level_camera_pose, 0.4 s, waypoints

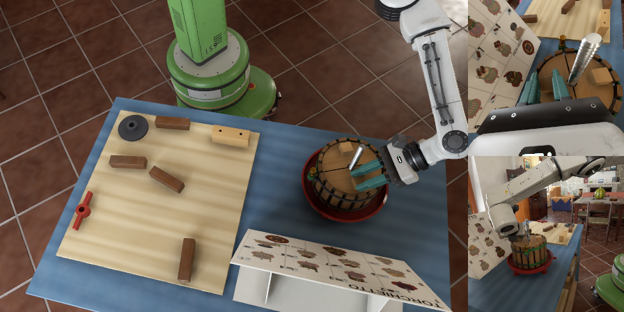R 265 843 374, -80 59 -14, -17 0 99, 27. Base. Camera 1014, -5 88 47, 100 5 0
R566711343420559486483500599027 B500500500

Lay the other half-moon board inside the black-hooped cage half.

R566711343420559486483500599042
